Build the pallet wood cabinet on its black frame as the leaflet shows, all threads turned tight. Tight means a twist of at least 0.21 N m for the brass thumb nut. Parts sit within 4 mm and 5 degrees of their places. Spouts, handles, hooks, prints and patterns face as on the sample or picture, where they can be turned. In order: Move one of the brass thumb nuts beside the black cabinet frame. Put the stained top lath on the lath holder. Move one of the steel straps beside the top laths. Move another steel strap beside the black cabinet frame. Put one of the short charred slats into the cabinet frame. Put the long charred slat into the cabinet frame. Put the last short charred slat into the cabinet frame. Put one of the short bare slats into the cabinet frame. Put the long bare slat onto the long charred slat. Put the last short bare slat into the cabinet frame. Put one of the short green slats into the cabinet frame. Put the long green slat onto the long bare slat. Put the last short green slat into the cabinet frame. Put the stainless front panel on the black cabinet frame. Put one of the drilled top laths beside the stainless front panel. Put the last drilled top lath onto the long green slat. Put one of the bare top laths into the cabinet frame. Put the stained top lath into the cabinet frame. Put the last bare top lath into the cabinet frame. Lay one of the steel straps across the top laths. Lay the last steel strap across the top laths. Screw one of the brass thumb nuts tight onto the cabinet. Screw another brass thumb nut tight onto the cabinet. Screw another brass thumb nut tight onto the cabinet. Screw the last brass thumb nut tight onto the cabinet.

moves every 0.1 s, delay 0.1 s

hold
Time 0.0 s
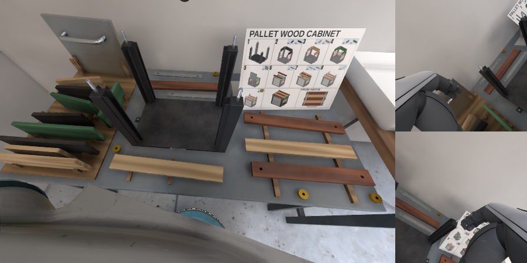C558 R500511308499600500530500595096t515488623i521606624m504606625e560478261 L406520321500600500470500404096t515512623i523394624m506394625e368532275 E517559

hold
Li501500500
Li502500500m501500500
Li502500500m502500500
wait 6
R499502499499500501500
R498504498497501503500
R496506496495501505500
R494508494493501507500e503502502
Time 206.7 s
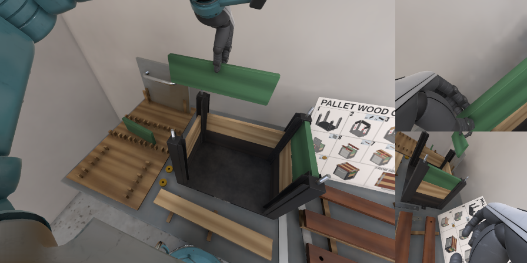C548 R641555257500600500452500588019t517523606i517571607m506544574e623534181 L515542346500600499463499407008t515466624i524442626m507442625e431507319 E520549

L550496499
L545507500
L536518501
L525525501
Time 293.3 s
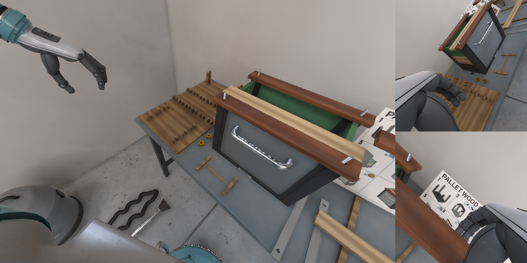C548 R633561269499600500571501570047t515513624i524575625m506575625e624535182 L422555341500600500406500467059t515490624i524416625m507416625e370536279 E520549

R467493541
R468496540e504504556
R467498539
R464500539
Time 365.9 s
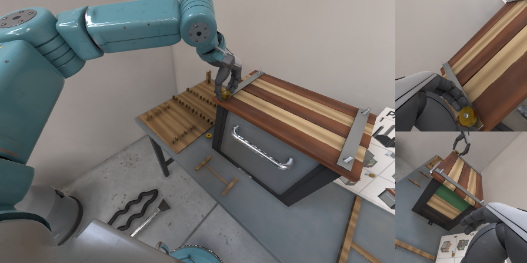C548 R642555258500600500451500587096t517490624i523604625m506598626e624535183 L520565349500600500427500432038t515480624i524427625m506427625e430524324 E520549

hold
hold
R500491500t500502501i500495501m500497500 L500491500
R498483500t500508501i500489501m500492500 L498481499
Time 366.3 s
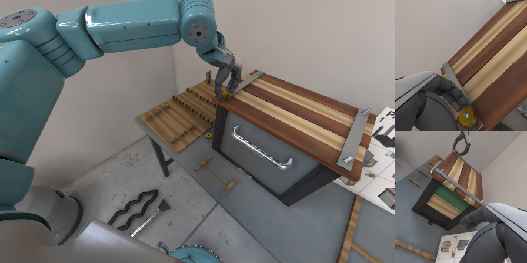C548 R642555258500600500451500587096t515488623i524606624m506606625e624535183 L520565349500600500427500431038t515480624i524427625m506427625e430524324 E520549

R493481498500499500500t500512502i500486501m500488500 L490476499500501500500e492488496
R486484495500497500500t500513501i500489500m500488500 L480475499500503500500e483488494
R476491491500495500500i500489500m500488500 L466477498500505500500
R470500487500493500500i500489500m500488500 L454480497500506500500
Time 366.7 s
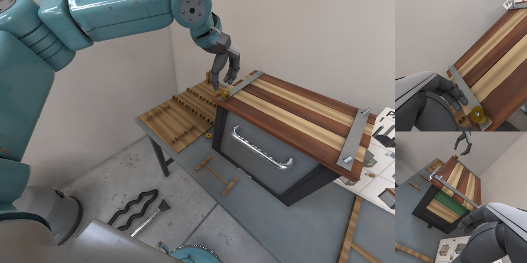C548 R639548257500600500449500586078t515499626i524591626m506594625e625535185 L516556349500600500426500433038t515480624i524427625m506427625e426520323 E520549

R467513483500491500500t500504499i500489500m500488500 L448483496500507500500
R468526480500490500500t500508500i500490500m500488500 L447486496499507501500
R472536478500489501500t500509500i500495500m500495500 L447488496499507501500
R475541477500488501500t500509500i500496500m500495500 L446489496500507500500e460506477
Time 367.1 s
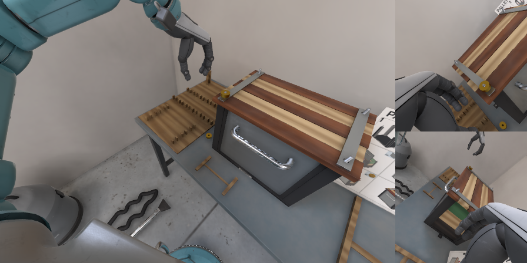C548 R625553250501600500439501579056t515507625i524577626m506579626e620534173 L495549348500600500420500440038t515480624i524427625m506427625e408522317 E520549

R477544476500488501500t500508500m500497500 L446491496500507500500e462507475
R479545476500489501500t500499499i500498499 L446493496499507501500e466509475
R481546477500489500500t501506499i500496499m500495499 L446494496499507501500e469510474
R482546478500488500500t500505500i500501500m500499500 L446494496500506500500
